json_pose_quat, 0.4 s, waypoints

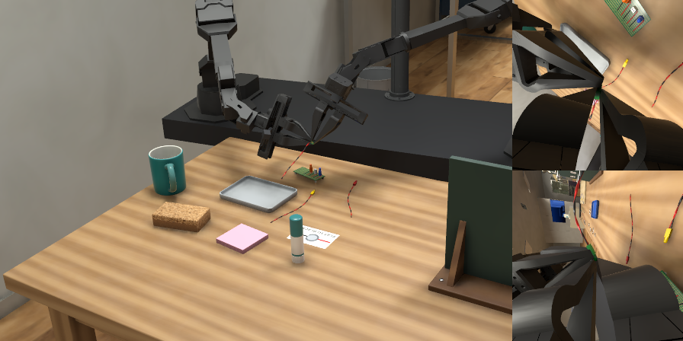R 452 9 112, -4 96 -28, 34 -25 -91, 4. L 463 28 127, 54 -34 -77, -2 91 -42, 5. Camera 1861 679 791, -78 -45 -43, -47 88 -7
{"right": {"position": [0.452, 0.009, 0.112], "rotation": [0.594, -0.786, -0.149, -0.089], "gripper": 0.004}, "left": {"position": [0.463, 0.028, 0.127], "rotation": [0.274, -0.072, 0.937, -0.203], "gripper": 0.005}}

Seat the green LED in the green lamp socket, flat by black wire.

{"right": {"position": [0.450, 0.008, 0.112], "rotation": [0.594, -0.786, -0.146, -0.091], "gripper": 0.000}, "left": {"position": [0.462, 0.027, 0.126], "rotation": [0.273, -0.071, 0.938, -0.203], "gripper": 0.000}}
